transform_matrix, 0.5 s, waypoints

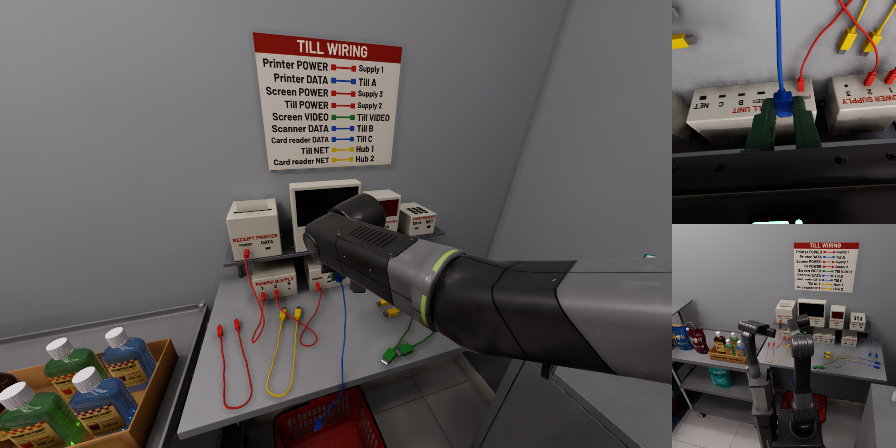R 116 477 1081, 12 48 -87, -97 25 1, 16. Base. Head 60 24. Camera -124 81 1426, 46 79 -41, 86 -51 0
matrix: -0.217 -0.969 0.118 0.116 -0.842 0.247 0.480 0.477 -0.495 0.005 -0.869 1.081; gripper: 0.016
base: 0.000 0.000 0.000
head: 1.041 0.419

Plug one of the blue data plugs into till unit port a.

matrix: -0.214 -0.968 0.132 0.146 -0.822 0.251 0.511 0.561 -0.528 0.001 -0.849 0.974; gripper: 0.000
base: 0.000 0.000 -0.001
head: 1.038 0.420
